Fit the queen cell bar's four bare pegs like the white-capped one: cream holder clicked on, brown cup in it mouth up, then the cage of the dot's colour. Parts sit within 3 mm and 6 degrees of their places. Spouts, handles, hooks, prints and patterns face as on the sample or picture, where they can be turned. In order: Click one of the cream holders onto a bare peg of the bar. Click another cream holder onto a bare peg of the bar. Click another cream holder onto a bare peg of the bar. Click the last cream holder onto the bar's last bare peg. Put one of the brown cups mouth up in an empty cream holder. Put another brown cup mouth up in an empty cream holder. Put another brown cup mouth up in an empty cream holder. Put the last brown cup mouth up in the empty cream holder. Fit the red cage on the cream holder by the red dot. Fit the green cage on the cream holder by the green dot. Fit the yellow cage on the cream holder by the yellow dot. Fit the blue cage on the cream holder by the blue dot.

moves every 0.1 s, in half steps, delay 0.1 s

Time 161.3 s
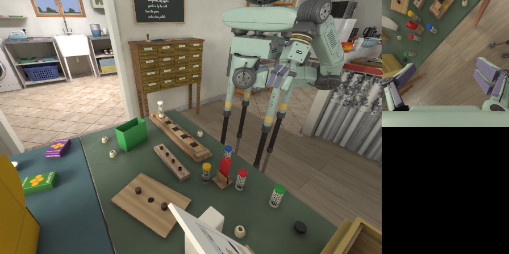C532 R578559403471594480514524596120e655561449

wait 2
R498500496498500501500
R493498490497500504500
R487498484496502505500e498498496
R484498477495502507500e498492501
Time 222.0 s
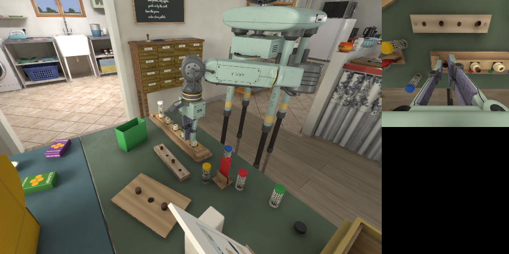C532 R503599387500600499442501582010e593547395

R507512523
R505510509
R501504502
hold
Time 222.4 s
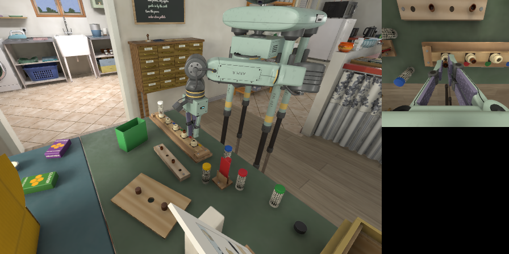C532 R506601393500600500442500582010e596547396

hold
hold
R500508500
R500514500
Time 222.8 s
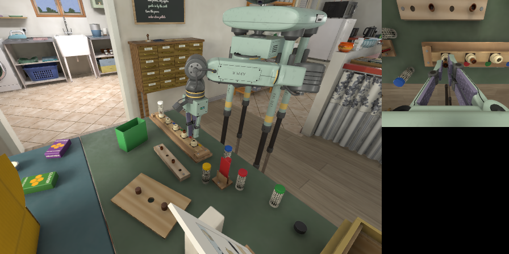C532 R506601393500600500442500582010e596548396

R500518500
R500516500
R498516501
R498516501
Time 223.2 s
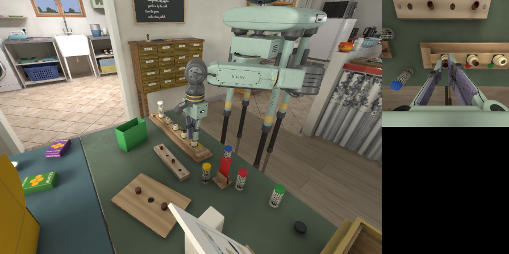C532 R505605393500600500442500582010e596549395

R500518500
R500516500
R500508500
R500504500
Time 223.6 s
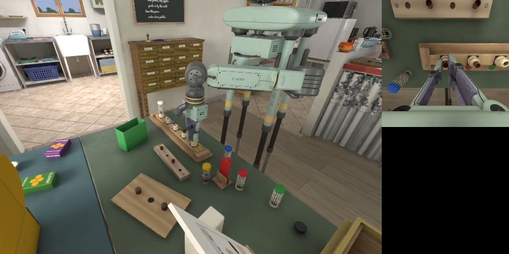C532 R505606393500600499442500582010e596550395

R500502500
hold
hold
R500502500500500500510
hold
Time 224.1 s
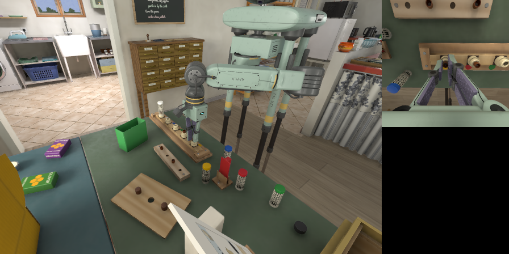C532 R505606393500600500442500582011e596550395

hold
hold
R500494500
R500488500
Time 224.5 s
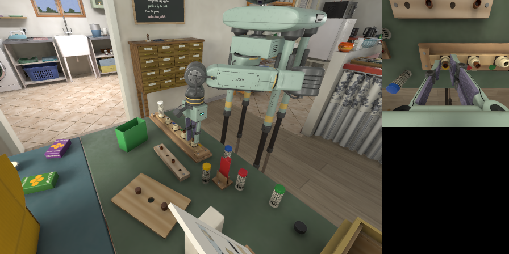C532 R505606393500600500442500582021e596550395

R494478492
R485472479
R469478462500500500503
R452490442
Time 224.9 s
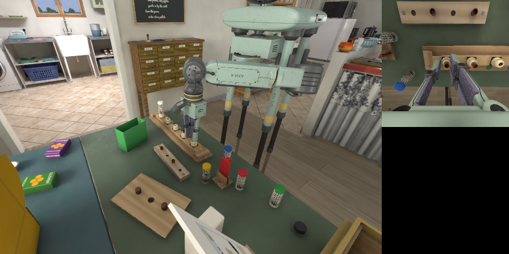C532 R503602390500600500442500582021e594548395

R442504431
R439514426
R447522437
R458530449
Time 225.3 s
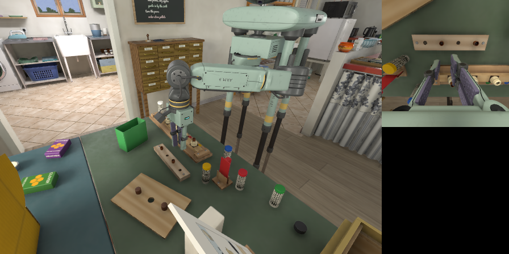C532 R490603375501600500442500582024e579550392

R474532466
R486528482
R495518494
hold
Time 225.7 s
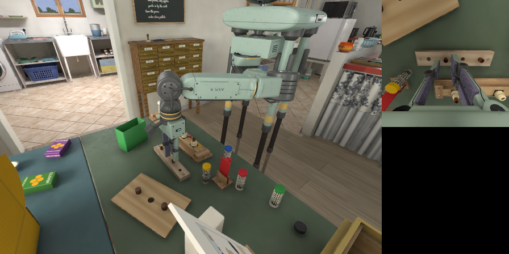C532 R487609370500600500442500582024e575553391

hold
hold
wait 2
R501508502
R501516502
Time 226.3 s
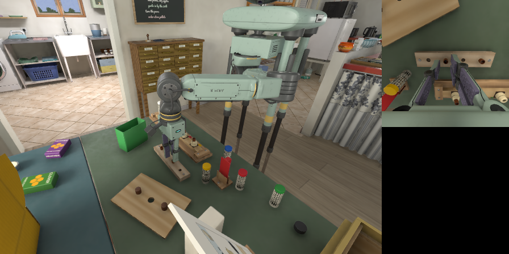C532 R487609370500600500442500582024e575553391

R500520500
R500520500
R500516500
R502510499
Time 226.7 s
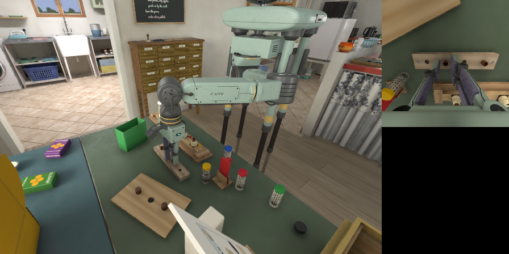C532 R487613371500600500442500582024e575554390

hold
hold
R500500500500502500484
hold
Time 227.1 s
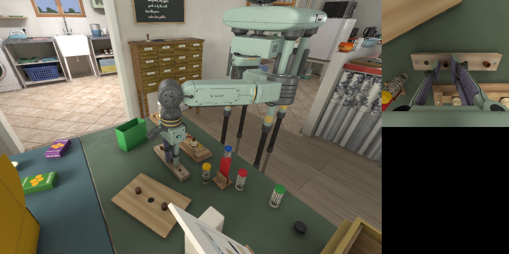C532 R487614370500600500442500582024e575555390

hold
hold
hold
hold
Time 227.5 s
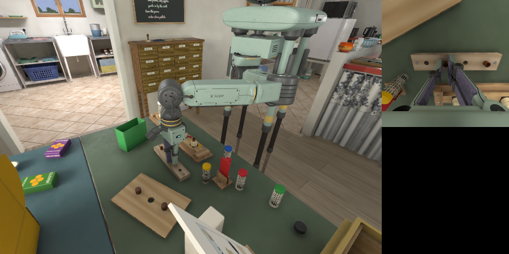C532 R487614370500600500443500582010e575555390

R500498500500500500497
R500492500500500500497
R499480503
R499466512
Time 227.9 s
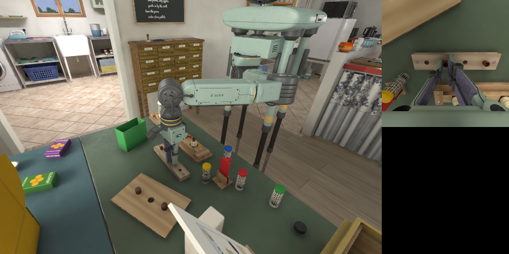C532 R487613371500600500443500582010e575555390

R499454528
R499454555
R498460580e507480505
R498468596
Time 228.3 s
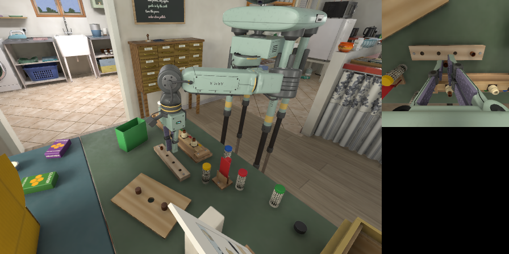C532 R487604379500600499443500582010e576550391

R498474600
R497478603
R497480603
R496486601
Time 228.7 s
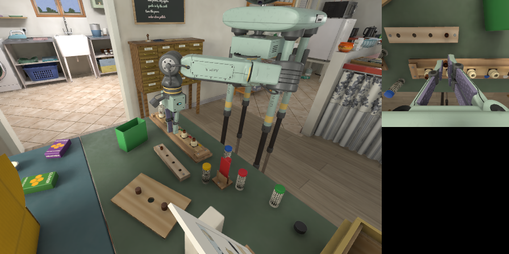C532 R486599400500600499443501582010e576546393

R497492598
R498504584
R498514566
R499518537
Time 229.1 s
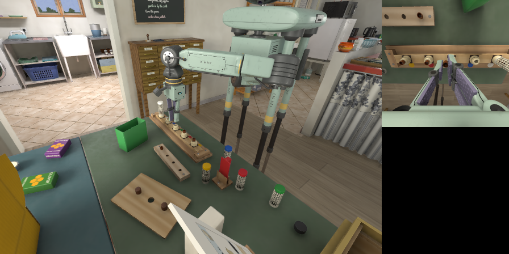C532 R485598420500600499443501582010e572542394

R499518516
R500512504
hold
hold
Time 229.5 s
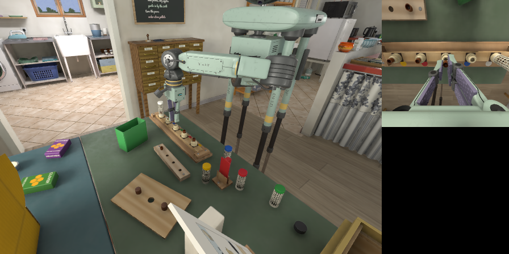C532 R485601422500600500443500582010e571543393

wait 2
R501508502
R501514502
R501518502
R500516500
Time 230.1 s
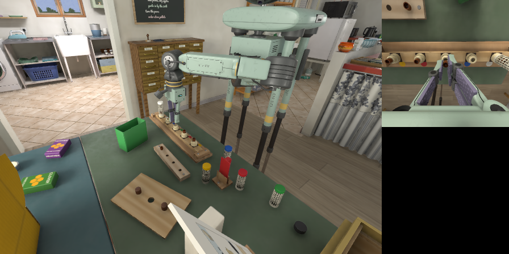C532 R486603423500600500443500582010e571544393

R500516500
R500516500
R500518500
R500516500
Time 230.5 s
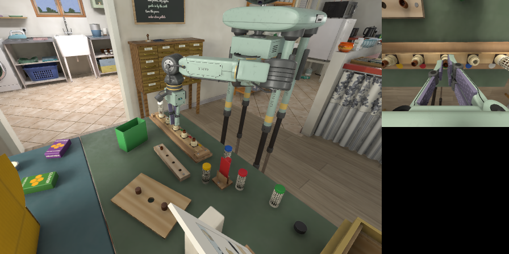C532 R486606423500600500443500582010e571545393

R500508500
R500504500
R500502500
hold
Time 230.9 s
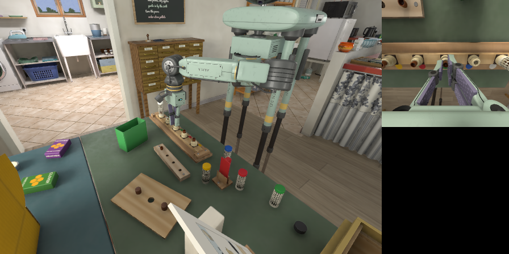C532 R486606423500600500443500582010e571545393

hold
R500502500501500502511
hold
hold
hold
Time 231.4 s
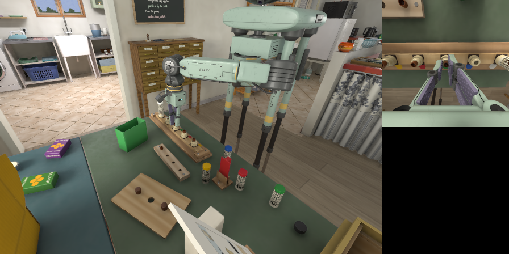C532 R486606422499600500443500582017e572545393

R500494500
R500484500
R496476488
R489470470
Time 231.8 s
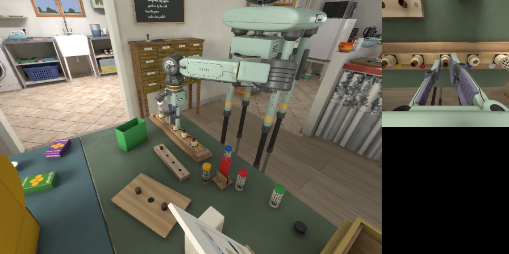C532 R486605423499600500443500582021e572545393

R480478443500498500503
R470494421
R467510405e483524493
R465518401
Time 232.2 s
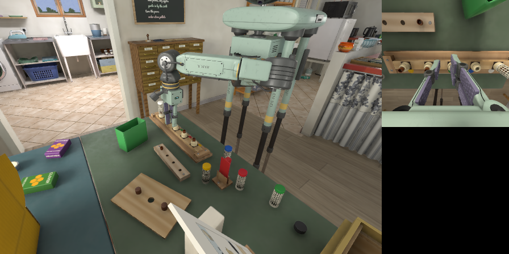C532 R482601412499600500442499582024e571544393

R468522411500500500500
R472528424
R481528447
R490524471
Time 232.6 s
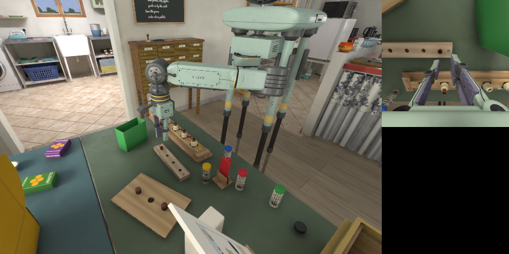C532 R475605393500600501442499582024e566549392

R496516488
R498508496
hold
hold
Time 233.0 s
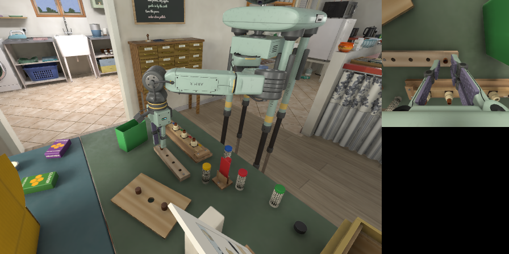C532 R474609389500600501442499582024e564551391

hold
hold
R500508500
R500516500
R500520500499500498500
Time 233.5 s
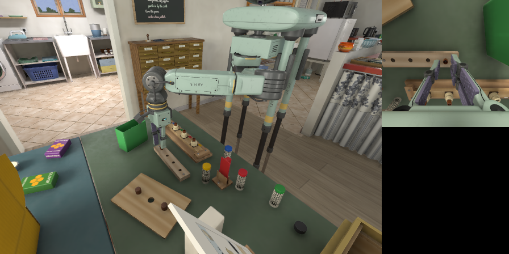C532 R474611389500600500442499582024e564552391

R500520500
R498516501
R500510500
R500504500
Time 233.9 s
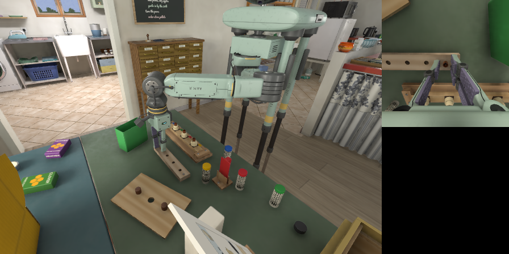C532 R473614389500600500442500582024e564553391

hold
R500500500500500500484
hold
hold
hold
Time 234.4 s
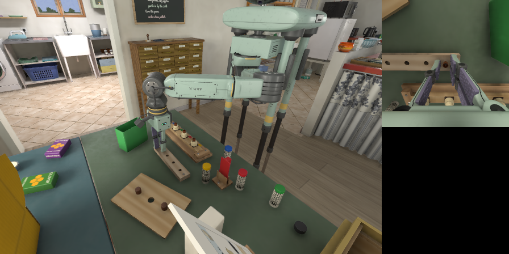C532 R473614389500600500442500582018e564553391

hold
hold
R500500500500500500496
R500500500500500500504
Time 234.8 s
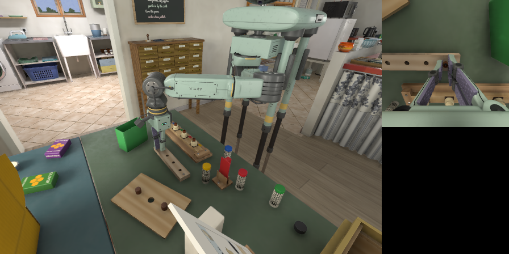C532 R473614389500600500442500582011e564553391

hold
R501490502
R500478504
R500462518
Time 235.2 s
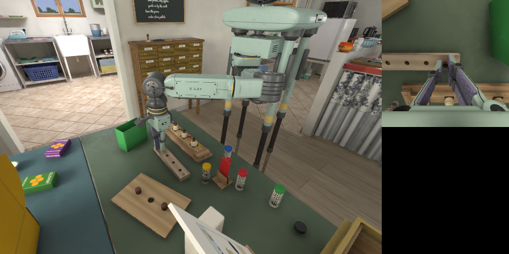C532 R474613389500600500442500582010e564553391

R501452538
R502452569
R503460593
R502468605
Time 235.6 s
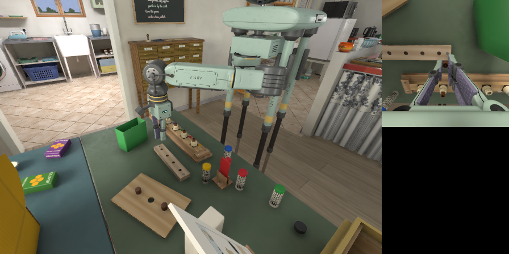C532 R474604397500600500442500582010e564548392

R504474608
R504480608
R504486608
R503496593
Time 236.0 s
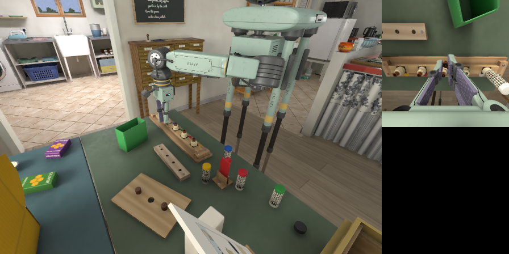C532 R475598420500600499442501582010e561542394

R502506578
R501514549
R501518524
R501514506
